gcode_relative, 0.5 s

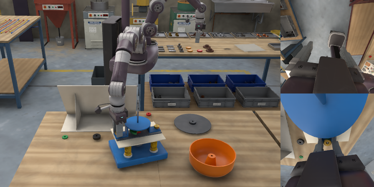R 99 -718 143, 0 0 -100, 62 -78 0, 31. L 399 301 333, 0 0 -100, 0 -100 0, 94. Base. Camera 443 -1801 914, -19 87 -45, 97 22 2

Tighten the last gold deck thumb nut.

T1 G91 G1 X-0.3 Y-0.6 Z0.1 A0.3 B0.0 C39.0 S0.5
